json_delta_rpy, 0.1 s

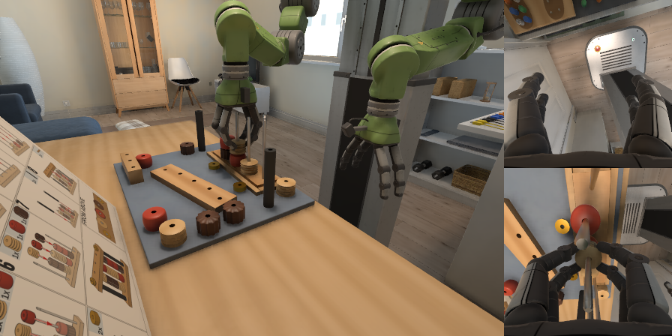R 370 -24 872, 0 0 -100, -100 2 0, 23, tips 19 -18 146, 18 21 146, -18 20 146, -18 -19 146. L 141 197 808, 0 0 -100, -26 -97 0, 126, tips 18 74 147, 18 -74 147, -18 -74 147, -18 74 147. Base. Camera 665 528 1095, -47 -77 -43, -85 52 0

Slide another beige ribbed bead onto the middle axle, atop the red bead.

{"right": {"position": {"x": 1.5, "y": 2.6, "z": 18.6}, "rotation": {"roll": 0.0, "pitch": 0.0, "yaw": -0.7}, "grip": 0.26, "thumb": {"thumb_x": -0.5, "thumb_y": -4.9, "thumb_z": -0.2}, "index": {"index_x": 0.0, "index_y": 5.0, "index_z": 0.1}, "middle": {"middle_x": 0.0, "middle_y": 5.0, "middle_z": 0.1}, "ring": {"ring_x": 0.0, "ring_y": -5.4, "ring_z": 0.1}}}
